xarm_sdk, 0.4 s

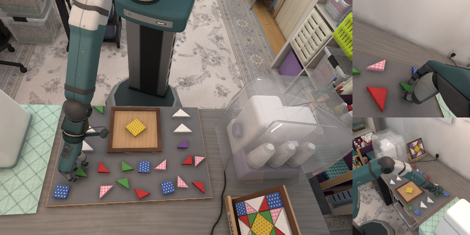R 755 8 29, 4 17 -98, 97 -25 0, 13, tips 16 28 124, 16 68 125, 6 43 75. Base. Camera 936 280 782, -56 -1 -83, -23 96 14
arm.set_servo_cartesian([754.6, 8.2, 29.4, -180.0, -10.1, 75.6])
arm.set_gripper_position(114)
arm.move_thumb(15.6, 28.0, 124.4)
arm.move_index(15.6, 68.2, 125.1)
arm.move_middle(6.4, 43.5, 74.7)
base.move(0.0, 0.0, 0.0)

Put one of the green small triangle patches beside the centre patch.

arm.set_servo_cartesian([754.7, 8.2, 27.1, -180.2, -10.1, 75.7])
arm.set_gripper_position(38)
arm.move_thumb(16.0, 33.9, 123.7)
arm.move_index(15.9, 62.9, 124.4)
arm.move_middle(6.4, 43.5, 71.7)
base.move(0.2, 0.0, 0.0)
